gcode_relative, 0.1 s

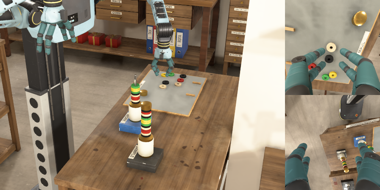R 343 -378 452, 0 0 -100, 0 100 0, 112, tips 19 -66 131, 19 66 131, -19 66 131, -19 -66 131. L 396 292 95, 0 -1 -100, -93 -38 0, 32, tips 18 24 131, 19 -24 131, -19 -24 131, -19 24 131. Base. Camera 1265 -1345 953, -45 76 -47, 85 52 1

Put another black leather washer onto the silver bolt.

T2 G91 G1 X-1.3 Y12.9 Z-12.8 A0.0 B0.0 C0.0 S32.7
